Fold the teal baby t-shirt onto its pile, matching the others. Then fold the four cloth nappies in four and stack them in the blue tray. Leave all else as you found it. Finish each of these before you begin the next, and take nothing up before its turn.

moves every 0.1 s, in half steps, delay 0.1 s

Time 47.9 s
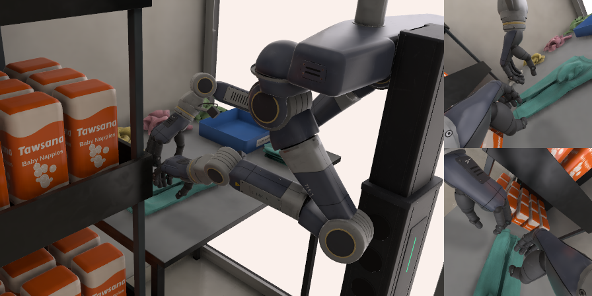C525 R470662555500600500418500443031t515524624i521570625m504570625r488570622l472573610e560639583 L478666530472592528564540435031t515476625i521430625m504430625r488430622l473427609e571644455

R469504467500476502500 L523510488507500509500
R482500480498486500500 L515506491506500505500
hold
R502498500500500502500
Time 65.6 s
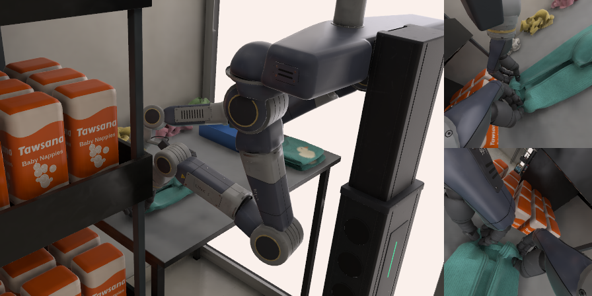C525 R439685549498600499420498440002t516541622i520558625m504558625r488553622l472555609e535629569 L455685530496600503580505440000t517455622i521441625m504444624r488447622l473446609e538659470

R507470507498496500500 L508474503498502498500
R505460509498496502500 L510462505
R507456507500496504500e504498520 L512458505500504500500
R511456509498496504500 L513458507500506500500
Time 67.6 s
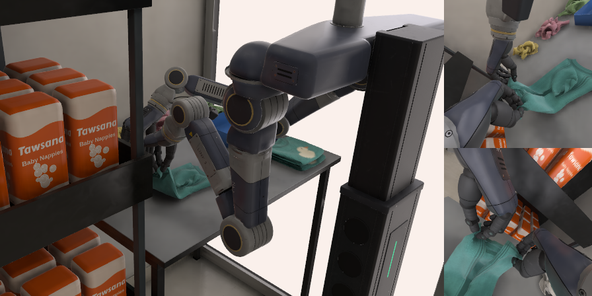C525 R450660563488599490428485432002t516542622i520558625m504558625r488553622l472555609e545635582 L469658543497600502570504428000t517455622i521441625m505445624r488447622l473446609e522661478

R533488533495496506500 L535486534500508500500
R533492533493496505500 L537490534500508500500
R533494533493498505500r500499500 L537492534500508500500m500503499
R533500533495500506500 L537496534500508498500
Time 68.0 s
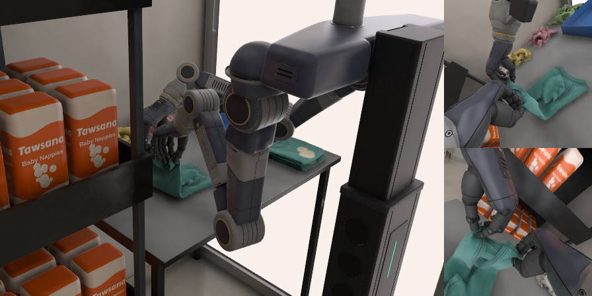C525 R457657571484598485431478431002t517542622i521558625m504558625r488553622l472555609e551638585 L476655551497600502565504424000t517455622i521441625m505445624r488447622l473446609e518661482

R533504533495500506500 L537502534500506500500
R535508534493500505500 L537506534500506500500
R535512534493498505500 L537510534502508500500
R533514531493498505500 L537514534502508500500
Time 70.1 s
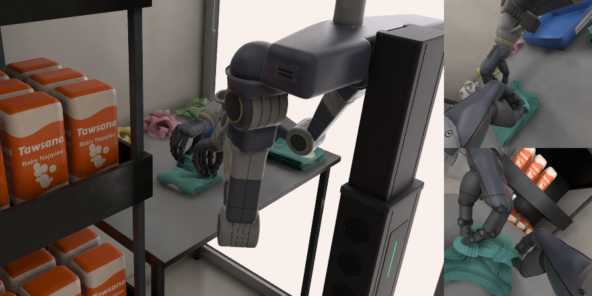C525 R478677594468589468437455437002t517542622i521558625m504558625r488553622l472555609e570650585 L502677577498600503554504416000t517455622i521441625m504445624r488447622l473446609e517661482

L498498496
hold
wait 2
R500498496 L496498496
R497496494 L491494491
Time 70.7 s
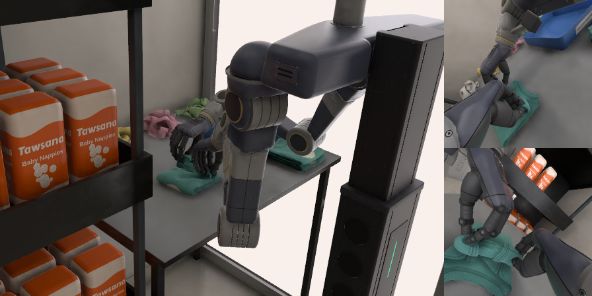C525 R478677594468589468437455437002t517542622i521558625m504558625r488553622l472555609e570650585 L501677577498600503554504416000t517455622i521441625m504445624r488447622l473446609e517661482

R495494493 L487492489
R497494494 L487494489
Lt500493497i500509497m500502499r500499500l500499500
R500500498m500495498 Lt499503501i500504499m500498501r500495500l500495500
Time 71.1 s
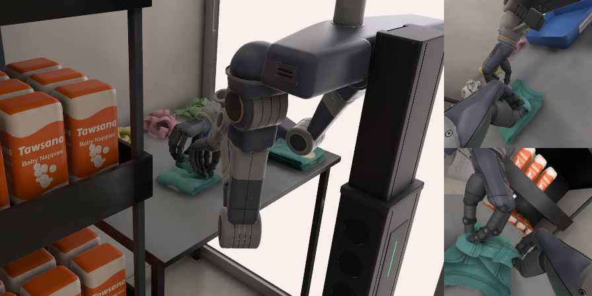C525 R478676593468589468437455437002t517542622i521559625m504558625r488553622l472555609e570650585 L499676575498600503554504416000t517455622i521441625m504445624r488447622l473446609e518661481

Rt500508497i500491497m500496498r500502500l500501500 L502500498t498510502i499500500m500496501r500493500l500493500
R502500500t499499501i500497499m500499500r500505500l500504500 L500502498t498510502i500499500
Rt499493502i499500500m500501500r500507500l500506500 Lt499509502i500498500
Rt498490502i500503500m500504500r500508500l500507500 Lt500506501i500497500m500497500r500497500l500496500
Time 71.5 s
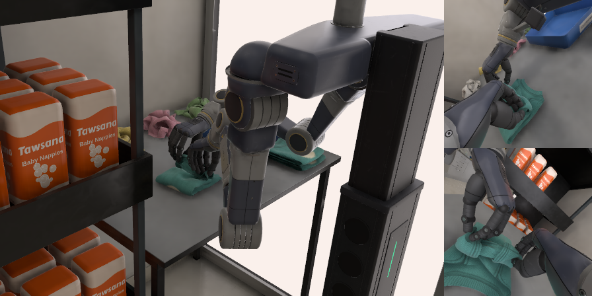C525 R477677593468589468437455437003t516541622i521558625m504558625r488554622l472556609e570650585 L499676575498600503554504416006t515463624i521442625m504442625r488441622l473439609e518661481

Rt499491501i500504500l500506500 Lt500503500r500497500l500497500
Rt499495501 Li500498500
R502500498t500499500i500501500
Rt500498500i500502500m500502500r500502500l500503500 L502500498t500502500i500497500m500497500r500497500l500497500
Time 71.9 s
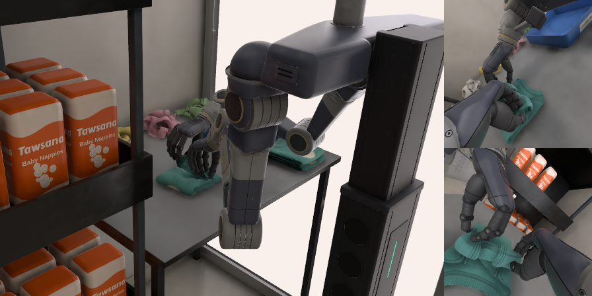C525 R478677593468589468437455437016t515531625i521562625m504562625r488562622l472564609e570650585 L498676575498600503554504416014t515468624i521439625m504439625r488438622l473436609e518661481

Rt500499500i500502500r500502500
Rr500502500 Lt500502500l500498500
L500500500
Rt500497500i500503500m500503500r500503500l500502500 Lt500503500i500497500m500497500r500498500l500498500
R502500500 L500500498
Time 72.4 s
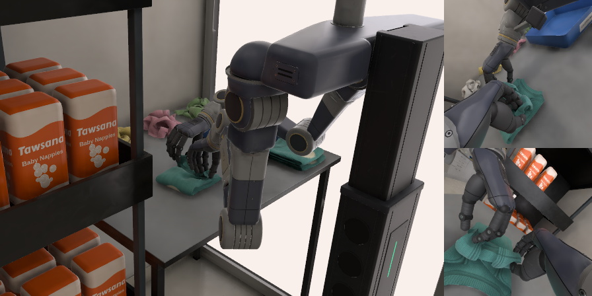C525 R478677593468589468437455437019t515530625i521564625m504564625r488564622l472567609e570650585 L499677575498600503554504416019t515470624i521436625m504436625r488435622l473433609e518661480

Li500498500l500498500
L502500498
Rt500498500i500502500m500503500r500503500l500503500 Lt500503500i500498500m500497500r500497500l500497500
R500500498
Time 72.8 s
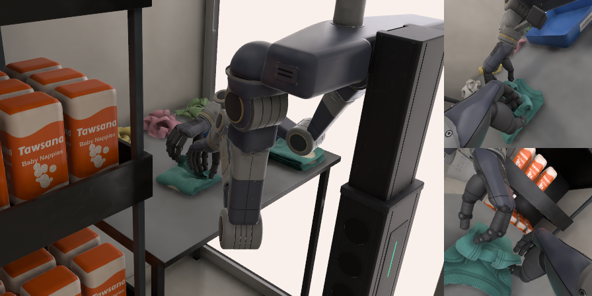C525 R478677594468589468437455437025t515527625i521567625m504567625r488567622l472569609e570650585 L499677575498600503554504416024t515473624i521433625m504433625r488433622l473431609e518661480

Ri500502500m500502500r500502500 L500502498
Li500499500
R504498500 L502500500
R513498509505500494500 L509498507
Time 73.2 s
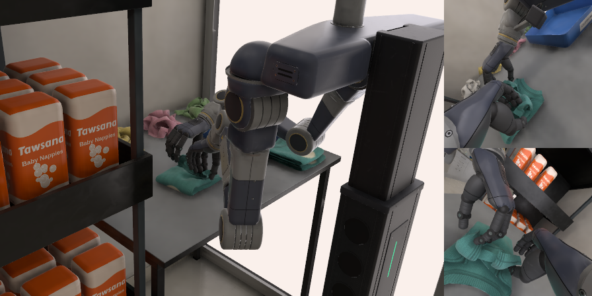C525 R478677593468589468437455437029t514525624i521569625m504569625r487570622l472571609e570650585 L498677575498600503554504416029t515475624i521431625m504431625r488431622l472429609e518661480

R522498518509500491500t501499500 L519498516l500499500
R524498522509500491500 L522498520
R526498523509500489500i500501500m500501500r500501500l500501500 L522498520t500501500i500499500r500499500
R526498523511500489500t500499500 L520498520
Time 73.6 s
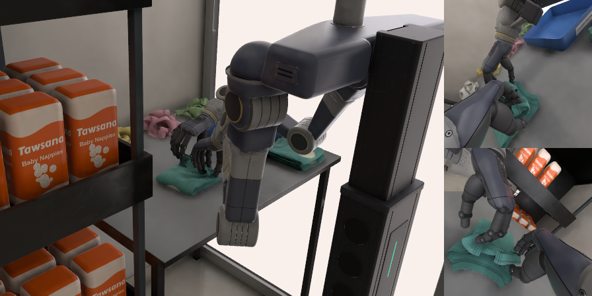C525 R482677598473593473434462435029t515525624i521569625m504569625r487570622l472571609e571649586 L502677578498600503554504416029t515475624i521431625m504431625r488431622l472428609e517661483

R524498520511500489500 L520500518m500499500
R526498521511500489500 L522498518
R524494520511500489500 L521494516
R521476516511500489500 L516472504
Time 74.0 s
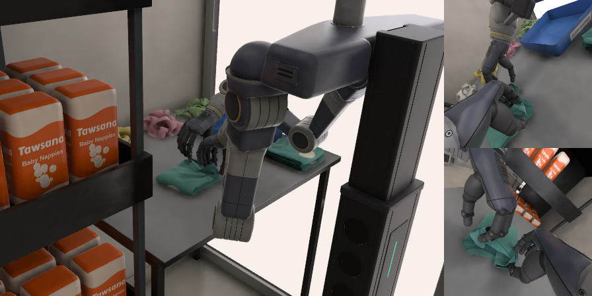C525 R488677603481596481432473432031t515524624i521570625m504570625r487571622l472572609e572649588 L506677583498600503554504416031t514476624i521430625m504430625r488430622l472428609e515661488

R517456510509500491500 L513450487
R516448504509500491500 L512438481
R512448499509500489500 L509440475
R503456486509500489500e492486517 L492454461502500502500
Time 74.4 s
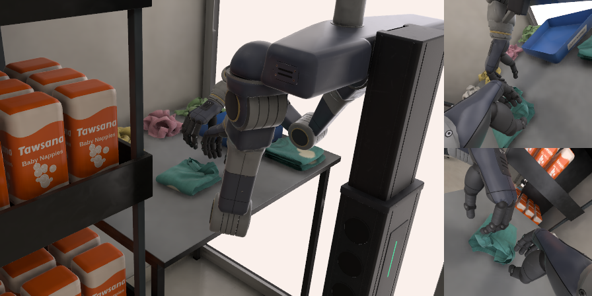C525 R492668606488599489430483431031t515524624i521570625m504570625r487571622l472572609e572647591 L509666581498600504554504416031t514476624i521430625m504430625r488430622l472428609e513660492

R493464469509500491500 L471470447506498505500
R488468461509500491500 L462478438508496505500
R486468456509500491500 L462476438508496505500
R488468457509498493500 L462476438508496505500
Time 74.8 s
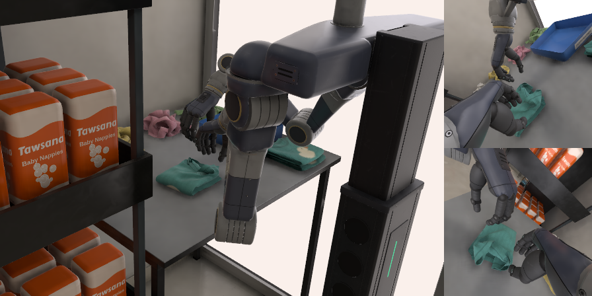C525 R490661600495600496429494430031t515524624i521570625m504570625r487571622l472572609e570645593 L503659570495600508556510417031t514476624i521430625m504430625r488430622l472428609e516661485

R490470463507500493500 L465480444506498505500
R494482477505500494500 L479488466
R499494492 L495494487
hold
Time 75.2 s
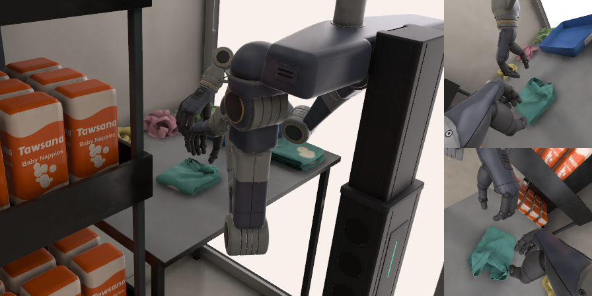C525 R489656594500600501429500429031t515524624i521570625m504570625r487571622l472572609e566643593 L497656560492599511556514418031t514476624i521430625m504430625r488430622l472428609e521661476

L502500500
hold
R501502494502500498500t500498500i500502500m500502500r500502500l501502500 L500504498502500502500t501499500r500502500l500502500
R501512488507498495500 L492518501506504503500t501493499i500503500m500501500
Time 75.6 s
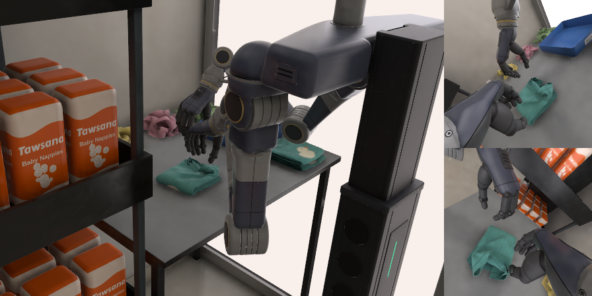C525 R489656594500600500429500429031t515524624i521570625m504570625r487571622l472572609e566643593 L497656560492599511556514419031t514476624i521430625m504430625r488430622l472428609e521661476

R502522482511496489500t500496500i500504500m500504500r500504500l500504500 L486528503510508505500t500496500i500504500m500504500r500504500l500504500
R502524478513494487500 L484532502512508505500t500496500i500503500m500501500
R500524478513494487500t500495500i500504500m500504500r500504500l500504500 L483532504512508505500t500501501m500501500
R502524480513494487500l500503500 L483532504509510507500t500499500i500501500r500503500l500502500
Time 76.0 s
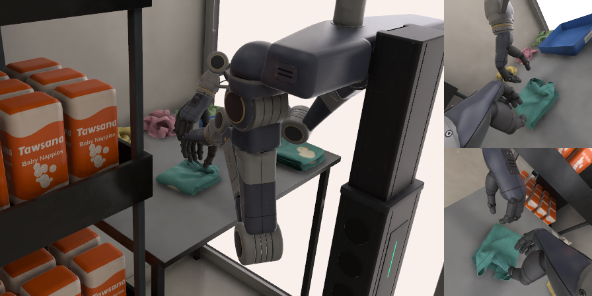C525 R489661591508599509432512428039t515520624i521574625m504574625r487575622l472576609e565643592 L494662561490598518551521417023t515471624i521434625m504432625r488434622l472432609e527660467

R502524480515494489500t500496500i500504500m500504500r500504500l500504500 L485530505509510507500t501494498i500504499m500503499r500504500l500504500
R502524480515494489500t500497500 L483530504510510505500t500496500i500505500m500505500
R502524480513494487500t500496500i500504500m500504500r500504500l500504500 L484532502510508505500r500504500l500504500
R502524480513494487500 L484532502512508505500t499500501i500503500m500504500l500503500
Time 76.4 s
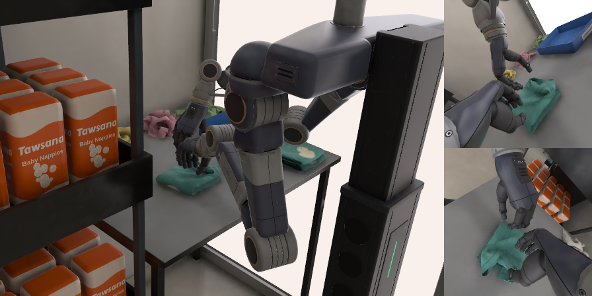C525 R490666587516597520437526427047t515516624i521578625m504578625r487579622l472580609e563643591 L490669563487596525544529415016t515468624i521438625m504435625r488437622l472436609e533657461

R502524482511496491500 L488530503510508505500t500498500m500504500
R501520490 L494526501t500496499i500502500m500501500
R502518498502500498500 L500522500t500499500i500500501m500501500
R502518498 L502522500t500497499i500501500
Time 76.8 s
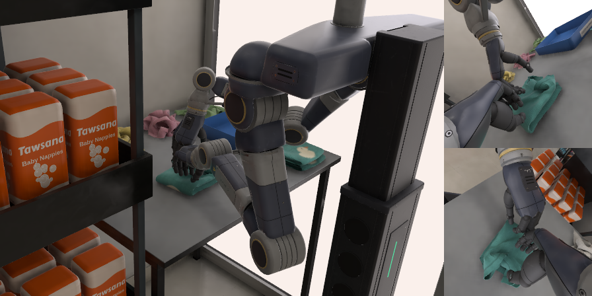C525 R490671585521594527441534427052t515514624i521580625m504580625r487581622l472583609e562643589 L487675564485594531539534415011t515465624i521440625m504439625r488440622l472438609e536656458

R502520498 L502522498t500501501
R502520498 L502520498t500496499i500504499m500501500r500505500l500505500
R500518500 L502520500t501490497i500506498m500502499
R502518500 L502522500t500501500i500499500m500501500r500499500l500499500
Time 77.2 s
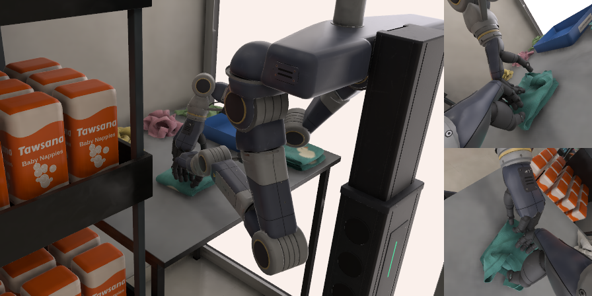C525 R490676585522594527441535427052t515514624i521580625m504580625r487581622l472583609e563644588 L487680564485594531540534415008t515464624i521442625m504440625r488442622l472441609e537655457

R504516502 L502518500i500497501
R511508509 Lt499508502m500500501
R519502516 L502502498t499506502
R520500520 Lt500506502
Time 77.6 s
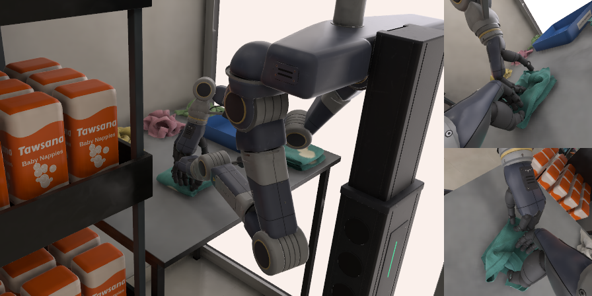C525 R491678586522594527441535427052t515514624i521580625m504581625r487581622l472583609e564645588 L487683564485594531540534415007t515463623i521441625m504440625r488440622l472438609e537655456

R518500520 Lt500507502i500499500
R518498520
R518498520 Lt500507502
R518500520 Lt500507502
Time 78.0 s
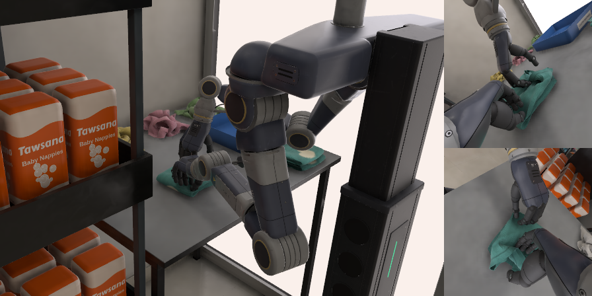C525 R495678591521594527441534427052t515514624i521580625m504581625r487581622l472583609e567647589 L487683564485594531539534415008t515464624i521441625m504441625r488440622l472438609e538655456

R518500520 Lt500508502
R520500520
R518500520 Li501499501
R518500520
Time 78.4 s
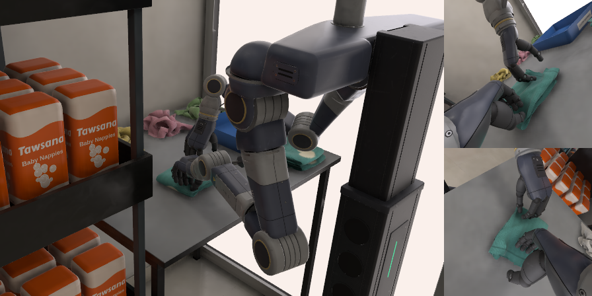C525 R499679596521594527441534427052t515514624i521580625m504581625r487581622l472583609e570647589 L487683564485594531539534415009t515465624i521441625m504441625r488440622l472438609e537655456

R518498518 Lt500508501
R518498518 Li500499500
R518500520 Lt500508502
R518500520 Lt500508502
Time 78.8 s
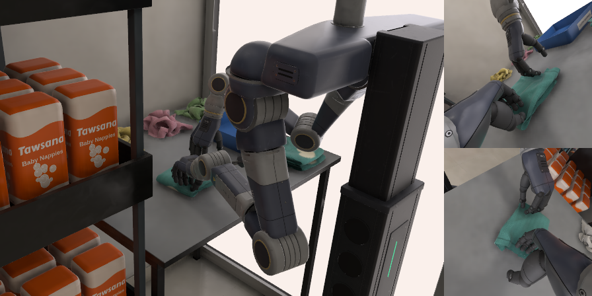C525 R503679600522594527441534427052t515514624i521580625m504581625r487581622l472583609e573648590 L487683564485594531539534415010t515466624i522440626m504441625r488440622l472438609e537655456

R518494518
R515482514 Li499500500
R511472511
R509468509
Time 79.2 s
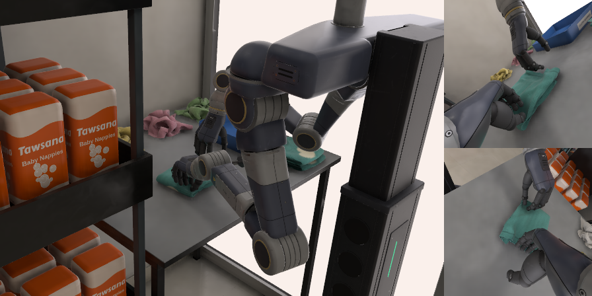C525 R506677604521594527441534427052t515514624i521580625m504581625r487581622l472583609e574648591 L487683564485594531539534415011t515466625i521440626m504441625r488440622l472438609e537655456

R506464505498500502500 L503498494
R495456493496500504500 L506480484
R485450484493500505500 L506464477
R482448478491500507500 L505456472t500503500
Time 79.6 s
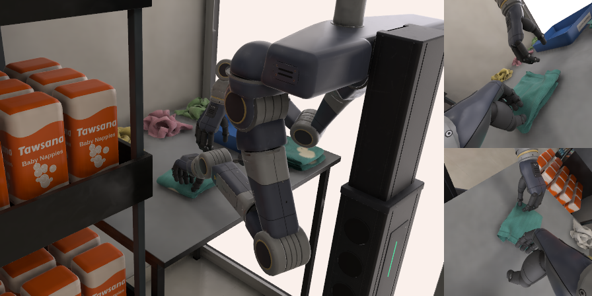C525 R505668604520595525440531426052t515514624i521580625m504581625r487581622l472583609e573646593 L488680562486594531540534415016t515471626i520440626m504441625r488440622l472438609e538655455

R478452474491500507500 L501456466502498500500t500500499i501497500m500496500r500497500l501496500
R473468465491500505500 L495462449504492502500t500497499
R466480456493498505500 L488466435506486505500t500500499i500494500m500494500r500494500l500494500e548464459
R465484450493498505500 L485470428508484505500l500496500
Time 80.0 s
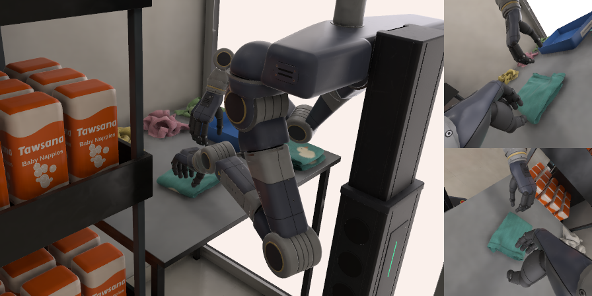C525 R500660597515597518439524424052t515514624i521580625m504581625r487581622l472583609e568643594 L487671553483593532542536417019t515471625i521438626m504437625r488437622l473435609e542651450

R465484450493498505500 L485470428508484503500t500504500i500495500m500495500r500494500l500495500
R463484452495498506500 L485470430506486503500t500504500i500495500m500495500r500495500l500495500
R470486461496500504500 L488474443504488504500
R484494478 L495486469i500498500
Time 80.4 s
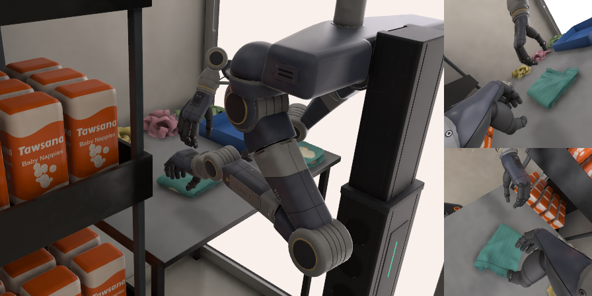C525 R492656587511598515440519423052t515514624i521580625m504581625r487581622l472583609e562642592 L484664538477591534550541424029t515475625i521431626m504431625r488430622l472428609e553640439

L499496492502498500500
hold
L502500500
hold
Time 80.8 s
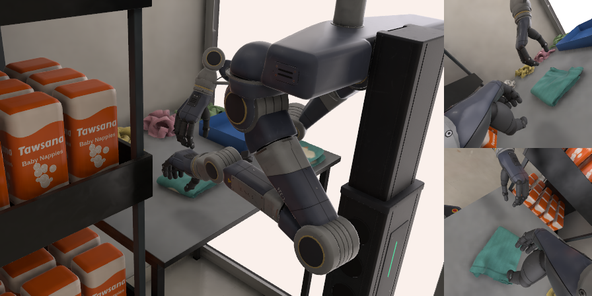C525 R490656585511598514439518423052t515514624i521580625m504581625r487581622l472583609e561641591 L483663536476591535552542426031t515476625i521430626m504430625r488429622l472427609e555637436

hold
L504500498
R502498500
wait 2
R488516479504498498500m500499500r500499500
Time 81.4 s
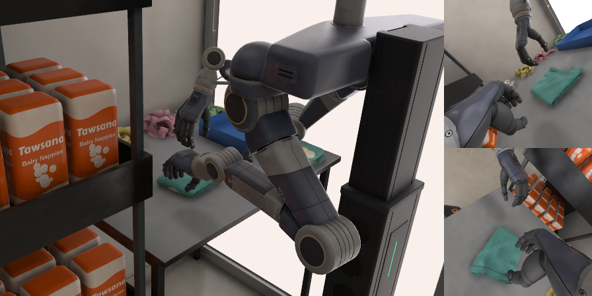C525 R490656585511598514439518423052t515514624i521580625m504581625r487581622l472583609e561641591 L483663535476591535552542426031t515476625i521430626m504430625r488429622l472427609e555636436

R472534459509498495500t500501500i500499500l500499500
R465540450509498493500
R465538452509498493500r500499500
R466538452509498495500i500499500m500499500
